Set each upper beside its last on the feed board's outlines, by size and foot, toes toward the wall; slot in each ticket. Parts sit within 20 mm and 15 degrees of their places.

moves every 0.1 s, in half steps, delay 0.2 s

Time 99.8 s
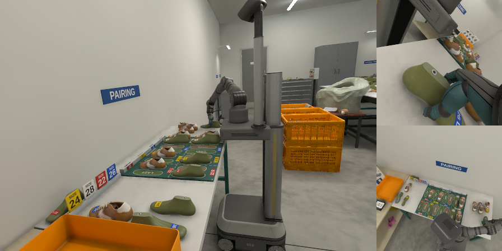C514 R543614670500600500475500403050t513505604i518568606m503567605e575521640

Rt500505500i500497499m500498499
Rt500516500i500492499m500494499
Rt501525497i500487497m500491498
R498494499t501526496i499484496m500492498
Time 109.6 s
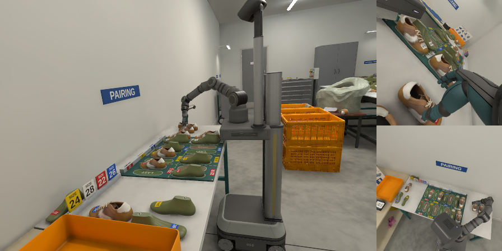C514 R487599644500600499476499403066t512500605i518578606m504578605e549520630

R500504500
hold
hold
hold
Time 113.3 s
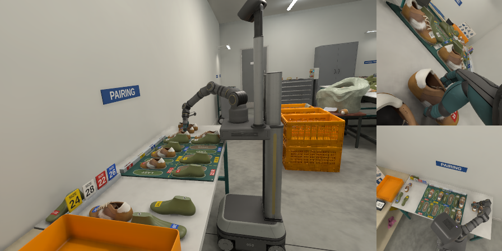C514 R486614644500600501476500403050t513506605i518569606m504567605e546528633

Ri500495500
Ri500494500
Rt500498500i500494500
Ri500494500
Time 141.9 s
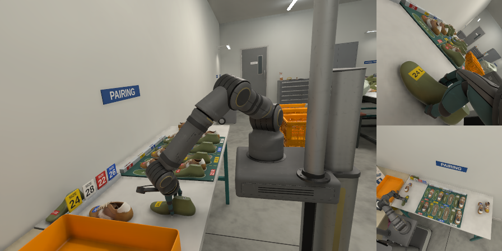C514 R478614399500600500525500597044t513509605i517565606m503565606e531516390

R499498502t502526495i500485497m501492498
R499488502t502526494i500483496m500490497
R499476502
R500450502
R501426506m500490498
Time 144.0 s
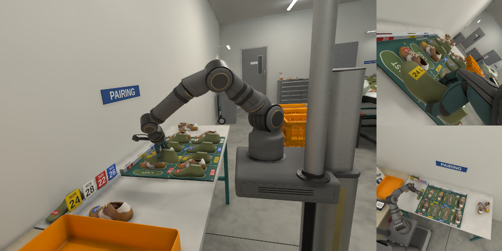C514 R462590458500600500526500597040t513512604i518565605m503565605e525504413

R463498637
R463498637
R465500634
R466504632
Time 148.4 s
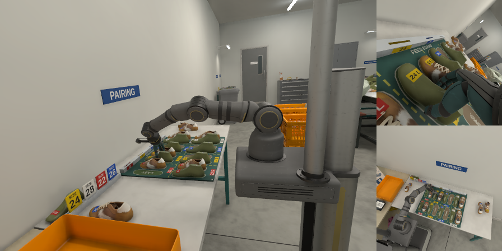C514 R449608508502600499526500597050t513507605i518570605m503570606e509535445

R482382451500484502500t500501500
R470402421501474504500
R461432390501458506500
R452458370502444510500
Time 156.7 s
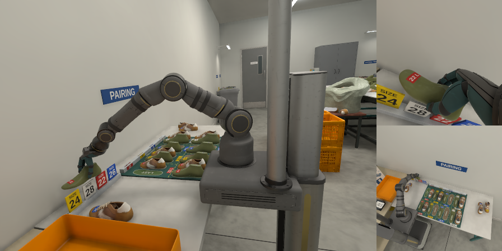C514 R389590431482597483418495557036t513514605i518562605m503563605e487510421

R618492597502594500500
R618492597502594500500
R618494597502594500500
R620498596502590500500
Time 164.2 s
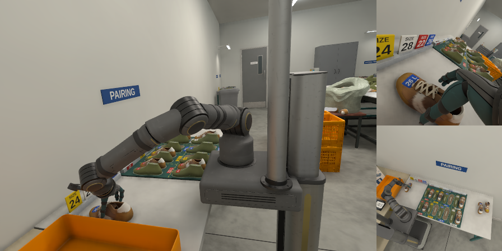C514 R422609397477597505524500597077t513495605i517584605m503584606e498529379

hold
hold
hold
hold
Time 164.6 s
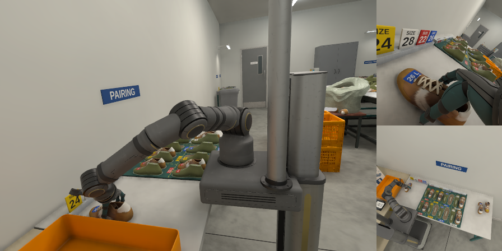C514 R422613397477597505524500597077t513495605i517584605m503584606e498531379

Rt500502500i500496501m500498500
Rt500504500i500494501m500496500
Ri500495500
Rt499503500m500496500
Rt500503500i500498500m500496500
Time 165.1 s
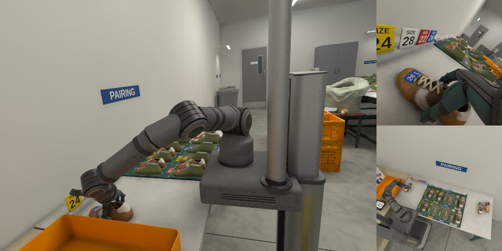C514 R422613397477597505524500597071t513498605i517580606m503582606e498531379

Rt500503500i500496500m500496500
Rt500503500m500495500
Rt500503500i500497500m500495500
Rt500503500i500496500m500495500
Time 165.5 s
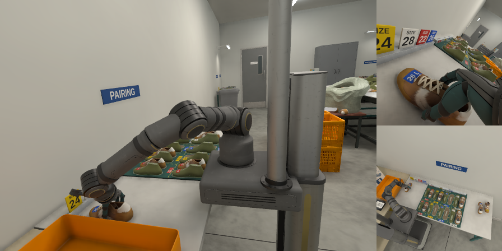C514 R422613397477597505524500597063t513501605i517576606m503577606e498531379

Rm500495500
Rt500503500i500496500m500495500
Rt500498500i500502500m500495500
Rt500499500i500501500m500499500
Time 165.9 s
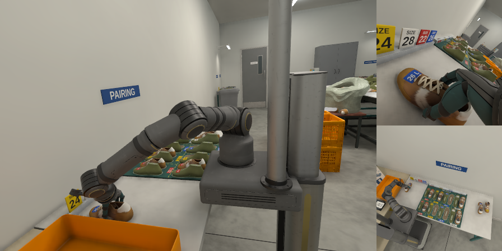C514 R422613397477597505524500597056t513503605i517573606m503571606e498531379

Rt500506500i500497500m500499499
Rt500513500i500493500m500498499
Rt500515500i500491500m500496499
R499498502
R499490502i500491499m500494499
R499478502
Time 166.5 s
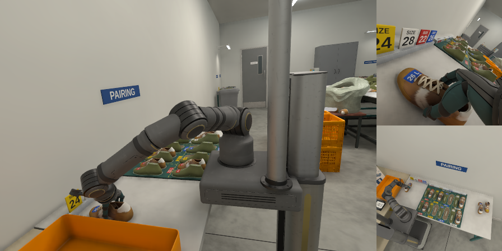C514 R422613397477597505524500597053t513505605i517572606m503570605e498531379

R500456502t501513499
R500434502
R499408502
R497392505
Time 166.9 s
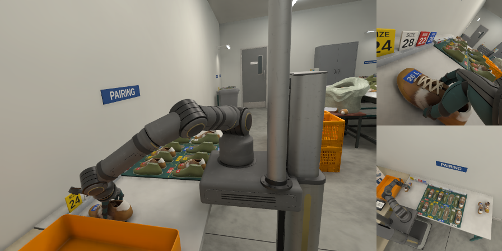C514 R421610397477597505524500597053t513505605i517571605m503569605e498530379

R487388514
R475398525
R459426541
R447454552500502500500
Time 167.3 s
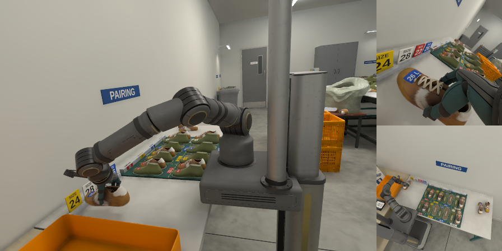C514 R421595398477597505524501597053t513505605i517571605m503569605e501522381

R442486557
R445506553500502502500
R460518539
R477520524
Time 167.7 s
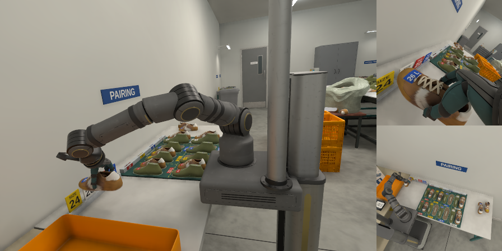C514 R414585405477597505524501597053t513505605i517571605m503569605e496521386

R490516511
hold
R499502502
hold
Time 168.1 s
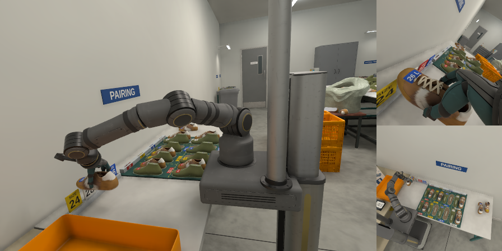C514 R408588410476597506525500597053t513505605i517571605m503569605e491525389

hold
hold
B500498500
B499494500
B499487500
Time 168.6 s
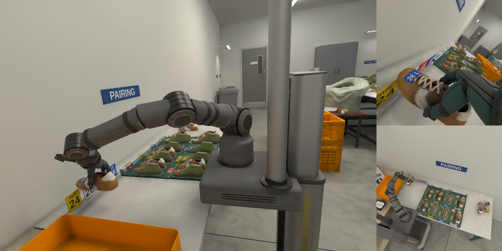C514 R408589410476597506525500597053t513505605i517571605m503569605e491525389

R503498503500500500500 B498479500
B497472500
B497465500
B496459500
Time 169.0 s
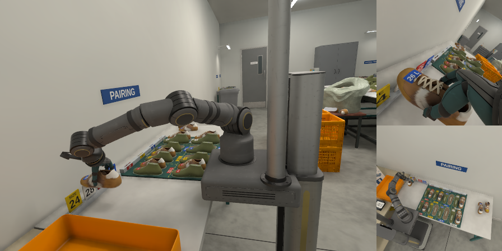C514 R410589416476597506525500597053t513505605i517571605m503569605e493525394

B496453500
B495447500
B495442500
B494438500
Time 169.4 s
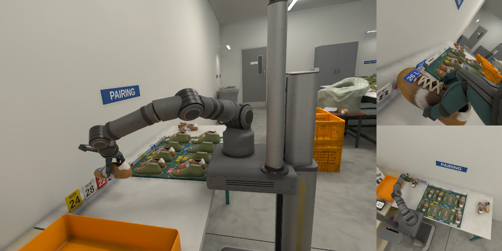C514 R417589432476597506525500597053t513505605i517571605m503569605e499525409

B494434500
B494430500
B493428499
B493426499
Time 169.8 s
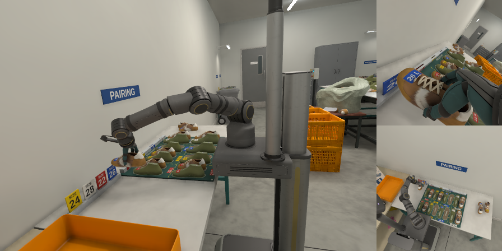C514 R426589457476597506525500597053t513505605i517571605m503569605e507525433

B493425500
B493424500
B493425500
B493426500
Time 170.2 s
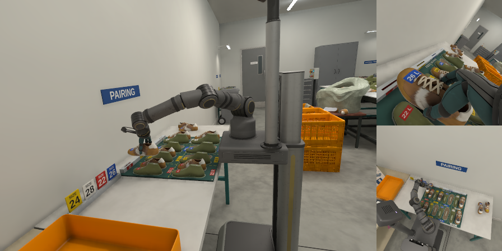C514 R436589487476597506525500597053t513505605i517571605m503569605e518525462

B494428500
B494430500
B494433500
B494437500
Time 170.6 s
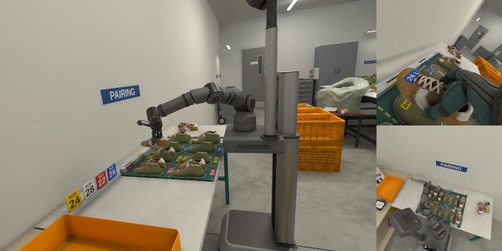C514 R447589516476597506525500597053t513505605i517571605m503569605e529525492

B494441500
B495446500
B496452500
B496458499
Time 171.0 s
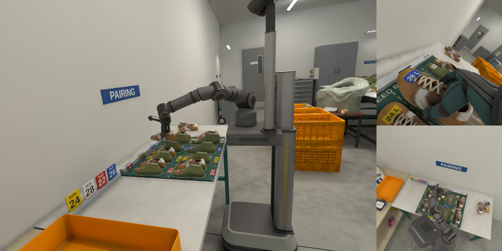C514 R456589540476597506525500597053t513505605i517571605m503569605e538525517

B496464499
B497471500
B498478500
B499485500
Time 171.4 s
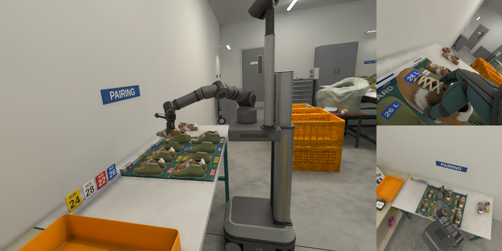C514 R462589557476597506525500597053t513505605i517571605m503569605e544525534

B499492500
hold
hold
hold
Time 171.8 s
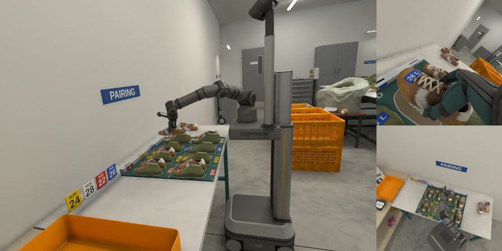C514 R464589562476597506525500597053t513505605i517571605m503569605e546525541

hold
hold
R501506504
R501518504500500498500
R501538506
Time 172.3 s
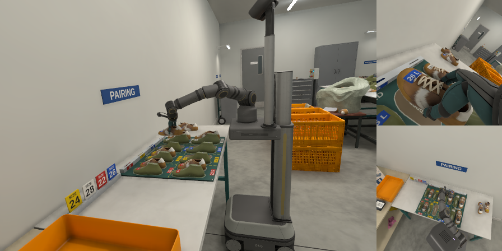C514 R463589561476597506525500597053t513505605i517571605m503569605e546525541

R502554508499500496500
R502568508
R501574506
R501570504
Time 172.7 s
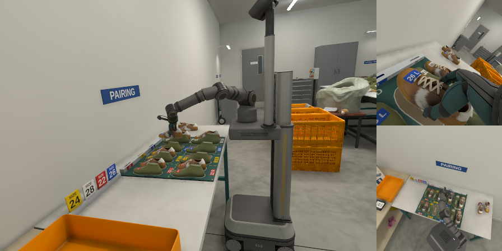C514 R464595562477597506525500597053t513505605i517571605m503569605e546527541

R500562502
R500552502
R500542502498500500500
R500530502
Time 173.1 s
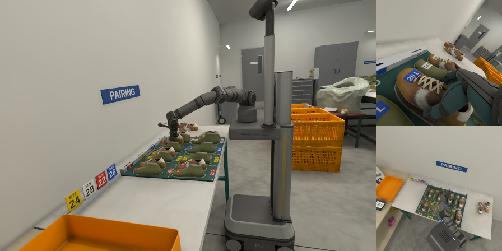C514 R464606562478597506525500597053t513505605i517571605m503569605e544533541

R500518502
R500508502
hold
hold
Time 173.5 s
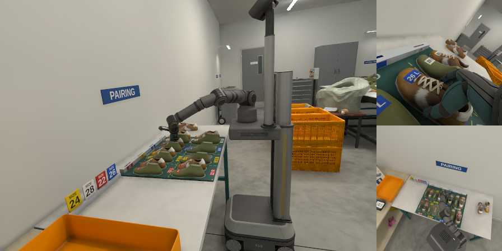C514 R464611562478597505525501597053t513505605i517571605m503569605e543537541

hold
Rt501510500i500494500m500497500
Rt500503500i500498500m500499500
Rt500499500i500501500m500501500
R500496502t500499500i500501500m500501500
R500488500t500498500i500502500m500502500
R500474502t500498500i500502500m500503500
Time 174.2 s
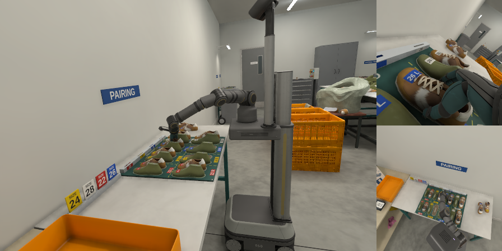C514 R464611562478597505525501597055t513503605i517572605m503570605e543537541

R500446502t500495500i500507500m500507500
R501418506t500493500i500509500m500511500
R506400525t500496500
R514394548500500498500
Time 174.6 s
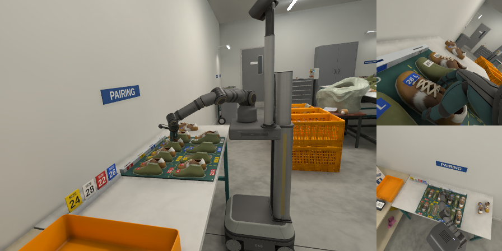C514 R464607562478597505525501597065t513499605i517577605m503575605e543535541

R522410583499500496500
R531432610499500494500
R536458631500500492500
R539478641500500490500
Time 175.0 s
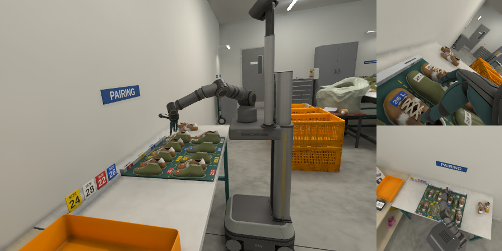C514 R466591570479598505525501597073t513496605i517582605m503582605e546523542

R539490645498500490500
R538496647498500490500
R538498647498498490500
R538498645497498488500
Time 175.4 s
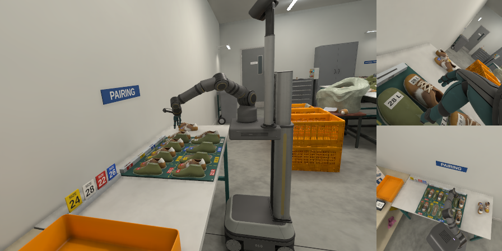C514 R472587592483599504525501597073t513496605i517582605m503582605e548514547

R538498645497498488500
R539498645497500488500
R539500645500500490500
R540500647500500490500
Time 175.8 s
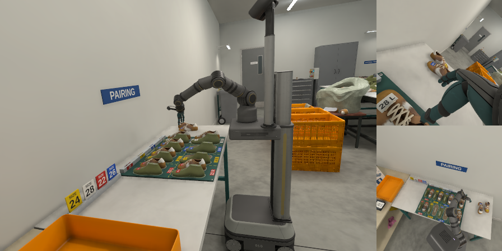C514 R478587615490599502524501597073t513496605i517582605m503582605e546511556

R538502645500498490500
R538504645498498490500
R537516641498498492500
R537528635499500494500
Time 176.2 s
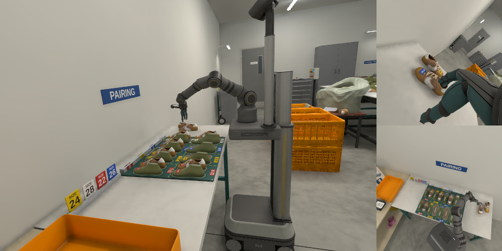C514 R484587638496600501524500597073t513496605i517582605m503582605e542511568

R532546614499500496500
R523558587499500496500
R515556554
R509546527
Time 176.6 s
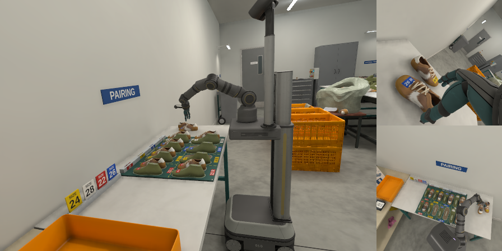C514 R490592659499600500523500597073t513496605i517582605m503582605e539514581

hold
R501512504
R500504502
hold
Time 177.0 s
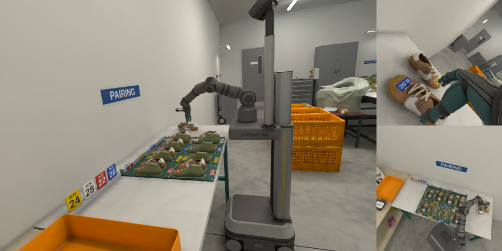C514 R491599664500600500523500597073t513496605i517582605m503582605e537519586

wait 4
R500500500
hold
hold
R500510500
R502520500
R502540500
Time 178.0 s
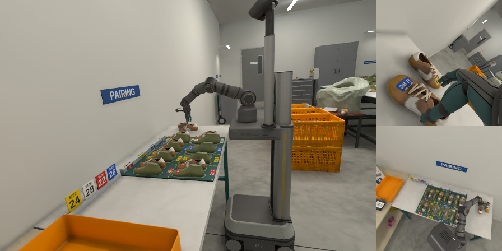C514 R491599664500600500523500597073t513496605i517582605m503582605e537520586

R500554502
R500558502
R500554502
R500540500
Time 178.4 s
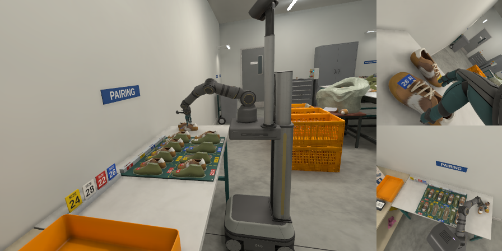C514 R492604664500600500523500597073t513496605i517582605m503582605e536523586

R500528500
hold
hold
hold
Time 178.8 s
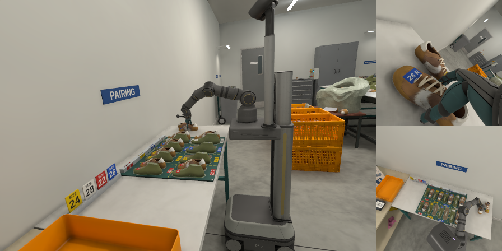C514 R491612664500600500523500597073t513496605i517582605m503582605e534527587

hold
Rt500502500i500497500m500497500
Rt500505500i500495500m500495500
Ri500495500
Rt500504500i500495500m500495500
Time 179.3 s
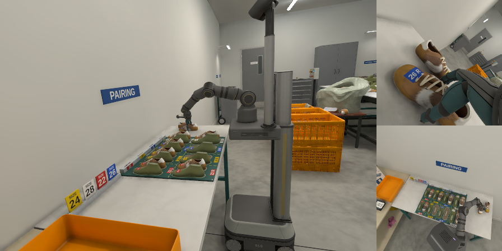C514 R491613664500600500523500597070t513498605i517580605m503581605e534528587

Rt500504500i500495500m500495500
Rt500504500i500495500m500495500
Rt500504500i500495500m500495500
Rt500504500i500495500m500495500
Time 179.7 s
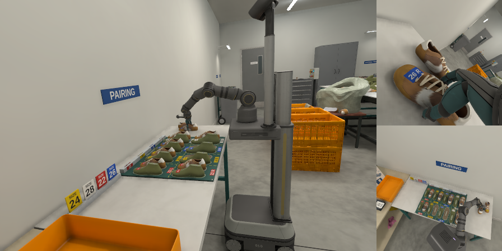C514 R491613664500600500523500597059t513503605i517574605m503575605e534528587

Rt500504500i500499500m500495500
Rt500499500m500495500
Rm500498500
Rt500505500i500496500
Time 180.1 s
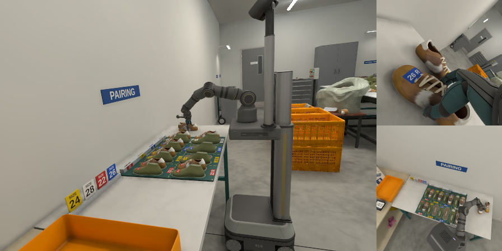C514 R491613664500600500523500597052t513505605i517571605m503569605e534528587

Rt500513500i500493500m500498500
Rt500516499i500491499m500497499
Rm500496499
R500490502t501515499i500490499m500495499
R500474502t501514499
R502446500
